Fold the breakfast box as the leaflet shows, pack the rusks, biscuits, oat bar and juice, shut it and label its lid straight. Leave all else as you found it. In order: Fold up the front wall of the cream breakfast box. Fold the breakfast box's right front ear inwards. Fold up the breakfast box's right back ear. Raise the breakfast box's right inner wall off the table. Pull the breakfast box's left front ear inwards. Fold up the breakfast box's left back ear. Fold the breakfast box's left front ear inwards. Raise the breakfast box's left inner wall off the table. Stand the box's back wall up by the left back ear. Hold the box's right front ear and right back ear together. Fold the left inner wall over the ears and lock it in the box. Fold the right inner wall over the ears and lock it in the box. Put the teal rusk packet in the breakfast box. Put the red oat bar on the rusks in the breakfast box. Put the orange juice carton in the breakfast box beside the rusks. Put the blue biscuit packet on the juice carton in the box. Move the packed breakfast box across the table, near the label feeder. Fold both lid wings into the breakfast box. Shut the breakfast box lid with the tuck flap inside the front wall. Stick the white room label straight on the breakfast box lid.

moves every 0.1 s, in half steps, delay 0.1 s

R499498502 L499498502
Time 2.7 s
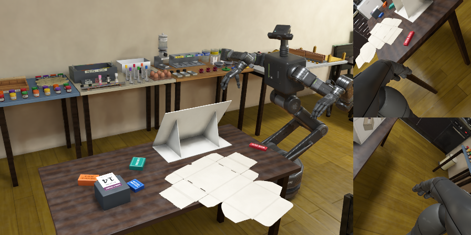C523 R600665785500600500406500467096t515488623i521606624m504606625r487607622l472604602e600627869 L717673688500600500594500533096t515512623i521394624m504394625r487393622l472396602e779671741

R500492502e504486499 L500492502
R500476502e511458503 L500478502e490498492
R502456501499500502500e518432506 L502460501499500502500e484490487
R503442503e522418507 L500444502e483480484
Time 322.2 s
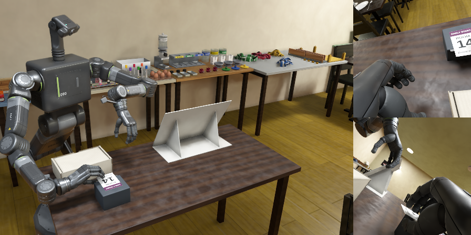C523 R421694548565558550545418536018t515530624i521564625m504562626r488565622l472566609e328667564 L439674602478596484419491559061t515491625i521415626m504415625r488414621l472412609e463639696

Rt500504500i500495500m500494499r500495500l500495500
Rt500504500i500495500m500494499r500495500l500495500
Rt500504500i500495500m500494500r500495500l500495500
Rt500504500i500494500r500495500l500495500
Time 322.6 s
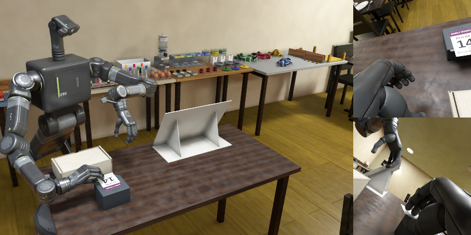C523 R421694548565558550545418536007t515535624i521558626m504555625r488558622l472560609e328667564 L439674602478596484419491559061t515491625i521415626m504415625r488414621l472412609e463639696

Rt500505500i500494500m500499500r500494500l500495500
R500498502t500505500m500500499r500495500l500495500
Rt500504499i500498499m500497499r500493500l500493500
Rt501508496i499495497m500495498
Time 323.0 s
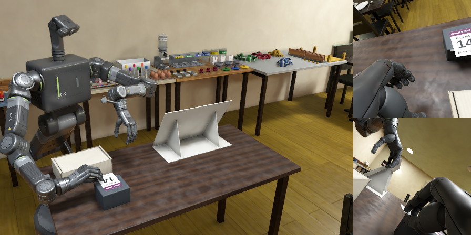C523 R421694548565557550545418535001t515537625i521553626m504554626r488552622l472554609e328667563 L439674602478596484419491559061t515491625i521415626m504415625r488414621l472412609e463639696

Rt502513494i499492496m500494497r500497498
Rt501514495r500496498
Rt501512496m501495498
Rr501497499
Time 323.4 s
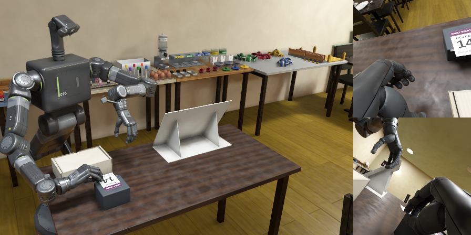C523 R421694548565557550545418536000t515539623i521552625m504552625r487550622l472549609e328667563 L439674602478596484419491559061t515491625i521415626m504415625r488414621l472412609e463639696

Rr501496498
hold
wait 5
R501486504 L474500494503508495500t500496500i500504500m500506500r500506500l500505500
R503470505 L443502486505516488500t500490500i500510500m500511500r500511500l500511500
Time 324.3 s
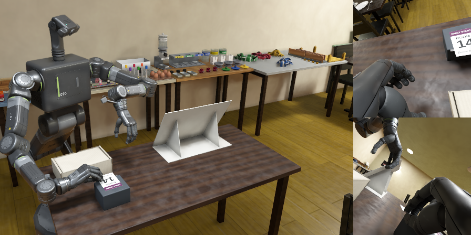C523 R421693548565557550545418536000t515539623i521552625m504552625r487550622l472549609e328667563 L439674602478596484419491559061t515491625i521415626m504415625r488415621l472412609e463639696

R503456505 L411504475508524482500t500489500i500511500m500512500r500512500l500511500
R503450505 L394506473509528479500t500490500i500512500m500512500r500512500l500510500
R507442511 L387506471509530477500t500490500i500513500m500512500r500512500l500511500e464486408
R512436514 L390508472509530477500t500490500i500506500m500505500r500505500l500510500
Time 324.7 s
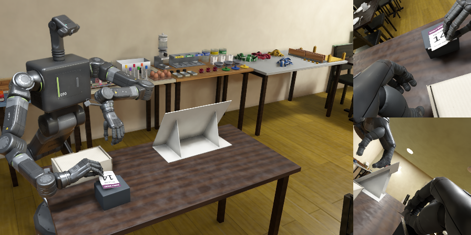C523 R422686549565558550545418536000t515540623i521552625m505551625r487548621l472549609e325666562 L423675597488599493429497571035t515479625i521429626m504430625r488430622l472426610e459639684

R512430515 L403506475509528479500t500496500i500507500m500505500r500505500l500505500
R507432519 L423506482507522486500t500495500l500503500
R489440530e460490489 L456502490504512491500t501492497i500506498m500503499
R470452545e439494495 L483498498t500497500i500501500m500501500
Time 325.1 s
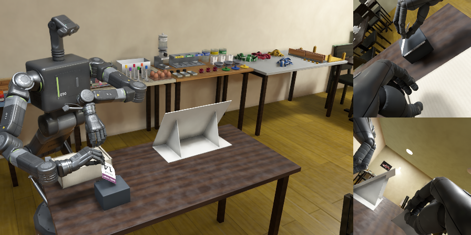C523 R424673551565558550545418536000t515540623i521552625m505551625r487548621l472549609e322664561 L405677592500600499443501582019t515471625i521437626m504437625r488436622l472434610e451637668

R448472556502498500500e420500502 Li500499500
R433486560 Lt499502501
R425500560e412514520
R425500560500498500500e416516528
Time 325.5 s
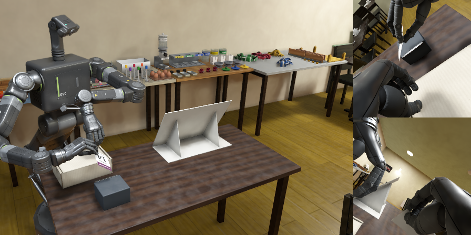C523 R413668562564557551545418535000t515540623i521552625m505551625r487548621l472549609e308663560 L404677592501600499443501582017t515469625i521437625m504437625r488437622l472435610e450636666

R425502562500496500500e419508529
R426500564e420504533
R425500562500496500500e421502537
R425502562t500509497i500492497m500498499r501497499e423500538
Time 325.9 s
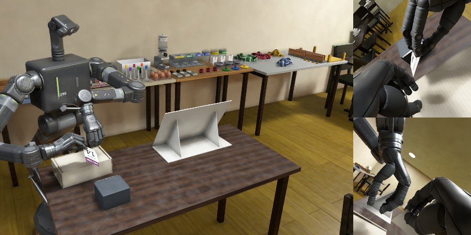C523 R398669574564557552545418536000t515540623i521552625m505551625r487548621l472549609e291665566 L404677592501600499443501582017t515469625i521437625m504437625r488437622l472435610e450636666

R425502562500496500500e425504546
R428502559e430498549
R434502556e435492545
R444500547e443484535
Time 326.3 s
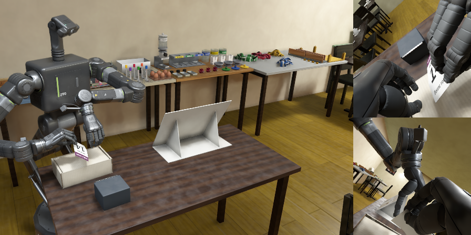C523 R384669585563558552544418537000t515540623i522552625m504551625r488547621l472549609e276665575 L404677592501600499443501582017t515469625i521437625m504437625r488437622l472435610e450636666

R465500532e464488521
R486498512500498500500 L500498502
hold
hold
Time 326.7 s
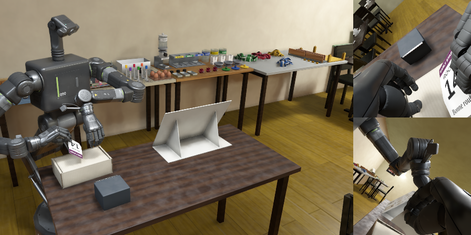C523 R377670590563557553544418537000t515540623i522552625m504551625r488547621l472549609e268663580 L404677593501600499443501582017t515469625i521437625m504437625r488437622l472435610e450636666

hold
hold
R500514502 L490504494
R500528502 L481508488
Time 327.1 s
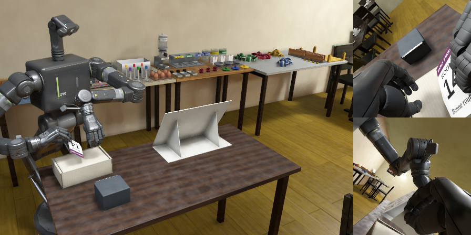C523 R378670590562557553544418537000t515540623i522552625m504551625r488547621l472549609e268663580 L404677592501600499443501582017t515469625i521437625m504437625r488437622l472435610e450636666

R499540502 L473512482
R498540500 L472510480
R498540500 L473512482
R498538500e506512507 L476510486
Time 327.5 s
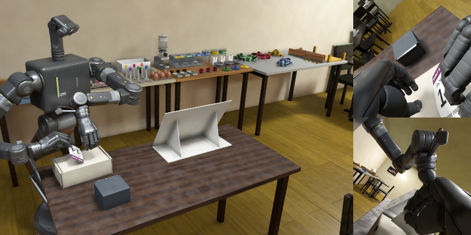C523 R377677590562557553544418537000t515540623i522552625m504551625r488547621l472549609e269666582 L399679589501600499443501582017t515469624i521437625m504437625r488437622l472435610e446638662

R498538499e504510507 L483506492
R495538495e504510507
R495538495e506512509
R496536499e506512509
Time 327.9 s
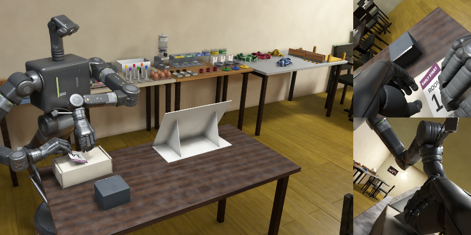C523 R376685589563557553543418537000t515540623i522552625m504551625r488547621l472549609e270669584 L396681587501600499443501582017t515469625i521437625m504437625r488437622l472435610e443639659

R498522500
R500508500
hold
hold
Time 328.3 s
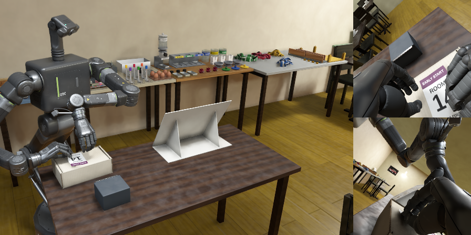C523 R376689588563557553544418537000t515540623i522552625m504551625r488547621l472549609e270670585 L396681587501600499443501582017t515469624i521437625m504437625r488437622l472435610e443639659

R505498503500494500500r501497498
R507498504500492500500
R507498502500492500500
R503498503
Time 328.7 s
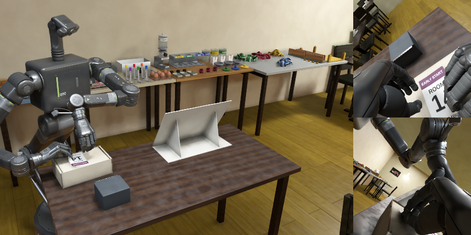C523 R376689589561557555542418539000t515540623i522552625m504550625r488547621l472549609e272671584 L396681587501600499443501582017t515469624i521437625m504437625r488437622l472435610e443639659

Ri498491496m500499500r500498499
hold
hold
L496512491502500501500
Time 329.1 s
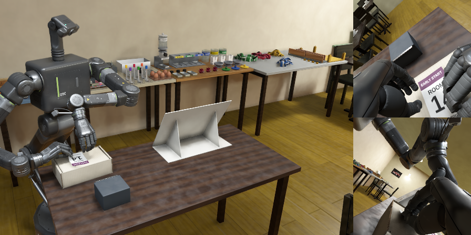C523 R376689589560557556542418539000t515540623i520552625m504551625r488547621l472549609e273671584 L396681587501600499443501582017t515469624i521437625m504437625r488437622l472435610e443639659

L489526482505500505500
L486534479505500505500
L489530482503500503500e482508488
L493524489502500501500
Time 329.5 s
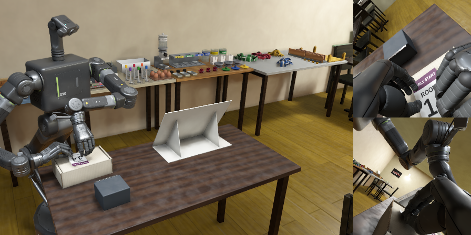C523 R376689589560557556542418539000t515540623i520552625m504550625r488547621l472549609e273671584 L394686584499600502443497582017t515469625i521437625m504437625r488437622l472435610e440641657

L497520497
L498520500
L500520502
L500520500
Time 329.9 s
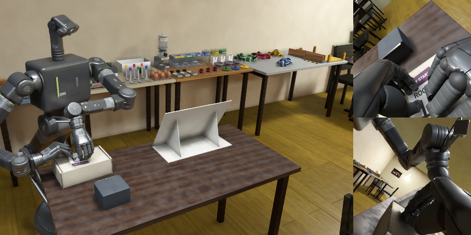C523 R377689589560557556542418539000t515540623i520552625m504550625r488547621l472549609e273671584 L393690582498600503443496582017t515469624i521437625m504437625r488437622l472435610e438642656

L500520502
L501520504
L501520504
Lt501499500i501498501
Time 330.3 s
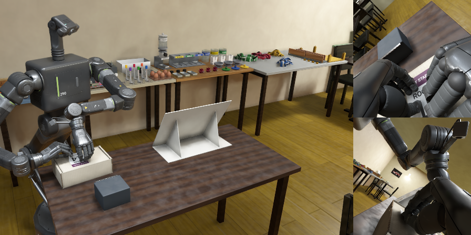C523 R377689589560557556542418539000t514540623i520552625m504550625r488547621l472549609e273671584 L393691582498600502443497582017t514470624i521439625m504438625r488437622l472435610e438643656

hold
Li501497501
R502494501t500505498i500496498r500499500 Lt501498500
R505490503t501500500i500500501m500499500r500499500 Lm500499500
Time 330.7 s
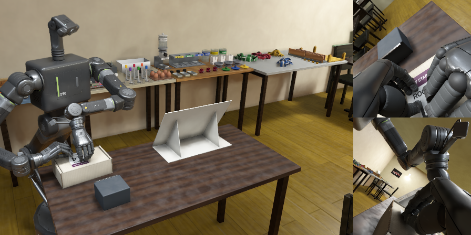C523 R377689589560557556542418539000t514540623i520552625m504550625r488547621l472549609e273671584 L393691582498600502443497582017t515470624i521439625m504438625r488437622l472435610e438643656

R505488505t500499500i500501500m500501500r500501500l500501500 Li501496501
Rt500499500i500502500m500502500r500502500l500502500
Rt501499500i500503500m500504500r500503500l500503500
Rt501498500i500503500m500504500r500504500l500504500
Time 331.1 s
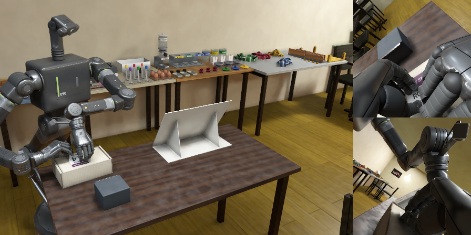C523 R377688590560557556542418539001t513537624i520554625m504551625r488548621l472550609e273671584 L393691582498600502443497582017t514469624i521438625m504437625r488437622l472435610e438643656

R499498496t502494500i500506500m500509500r500511500l500510500 Li500496502
R496498491t502493500i501506500m500508500r500511500 Lt502498500
R491498488t502493500r500509501
R488498486t502496500l500505500 Li501494502
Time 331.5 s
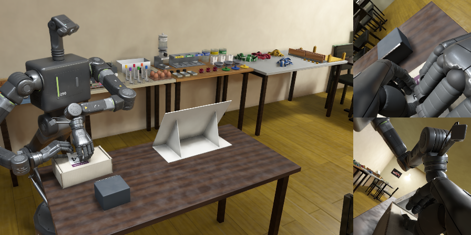C523 R376688589560557556542418539015t514530624i520560625m504560625r488559621l473560609e273670583 L393691582498600502443498582017t514470625i521439625m504437625r488437622l472435610e438643656

R486496485t503497500l500504500 Lt502497499
R485496483t503498500r500501500
R483490482t502499500
R480482478e483478490 Lt499501500i499491502
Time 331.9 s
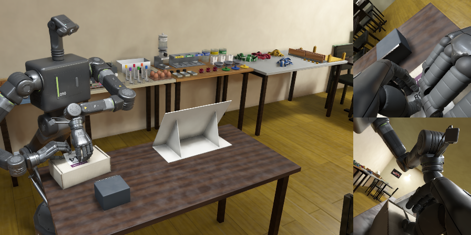C523 R373687587560557556541418539019t515527624i521561625m504561625r488562622l473564609e271669583 L392691582498600501444498582013t517467624i522441625m504438625r488437622l472435610e438644656

R472466472t502501500e480478495 Lt498502501m500499501
R464452466t501503500e478482502 Li499489502
R462446462t499504500e484492508 Lt498503501i499488503
R464448464t499504500e488498511 Li499488502
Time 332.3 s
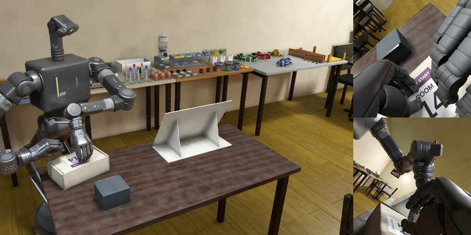C523 R367680581560557556542418539018t516528624i521561625m504561625r488562622l473564609e268666583 L392691582498600501443498582012t516467624i521440625m504438625r488437622l472435610e438644656

R475460473e494498508 Lm500498501
R490478486e497498503 Lt498504500i500488502
Li500488503m500498502
R504500499 Lt497505501
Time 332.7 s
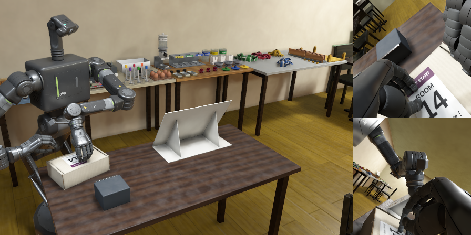C523 R362674576560557556542418539015t515532624i521561625m504561625r488562622l473564609e266665584 L392691582498600501444498582014t516468624i520439624m504438625r488437622l472435610e438643656

Li501488503
Lt500497499i501496501m500500501
Lt501491498i500501500m500501500
R506500499 Lt501492498
R506502499 Lt501496499
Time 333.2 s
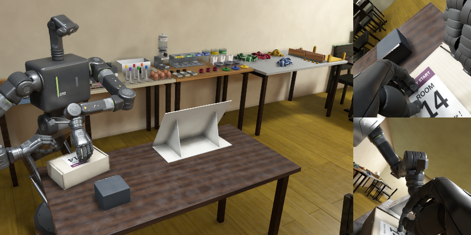C523 R362674576560557556542418539015t515532624i521561625m504561625r488562622l473564609e266665584 L392691582498600501443498582013t515467624i521440624m504439625r488437622l472435610e438643656

R506500499 Lt500506501i500496501m500497501
Li500495502m500496502
Lm499495502
Li500494502
